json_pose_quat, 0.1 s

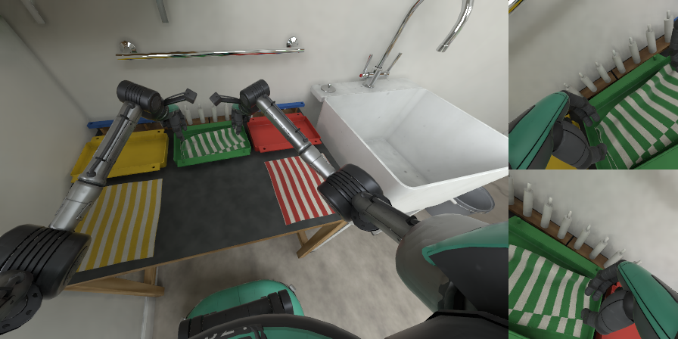R 684 -101 74, 1 10 -99, 100 0 1, 19, tips 15 29 124, 24 63 126, 6 62 126, -10 40 66, -21 39 59. L 666 95 100, 1 -9 -100, -100 1 -1, 35, tips 15 -22 124, 24 -72 125, 6 -72 125, -10 -40 66, -21 -39 59. Base. Head -14 42. Camera 157 -20 500, 59 -18 -79, -24 -97 4
{"right": {"position": [0.684, -0.101, 0.074], "rotation": [0.035, -0.705, -0.707, -0.039], "gripper": 0.019, "thumb": [0.015, 0.029, 0.124], "index": [0.024, 0.063, 0.126], "middle": [0.006, 0.062, 0.126], "ring": [-0.010, 0.040, 0.066], "little": [-0.021, 0.039, 0.059]}, "left": {"position": [0.666, 0.095, 0.100], "rotation": [0.029, 0.704, -0.709, 0.037], "gripper": 0.035, "thumb": [0.015, -0.022, 0.124], "index": [0.024, -0.072, 0.125], "middle": [0.006, -0.072, 0.125], "ring": [-0.010, -0.040, 0.066], "little": [-0.021, -0.039, 0.059]}, "base": [0.000, 0.000, 0.000], "head": [-0.245, 0.733]}

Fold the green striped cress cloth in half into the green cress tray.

{"right": {"position": [0.691, -0.106, 0.059], "rotation": [0.034, -0.705, -0.707, -0.040], "gripper": 0.014, "thumb": [0.015, 0.032, 0.123], "index": [0.024, 0.061, 0.125], "middle": [0.006, 0.060, 0.125]}, "left": {"thumb": [0.015, -0.021, 0.124], "little": [-0.021, -0.040, 0.059]}}
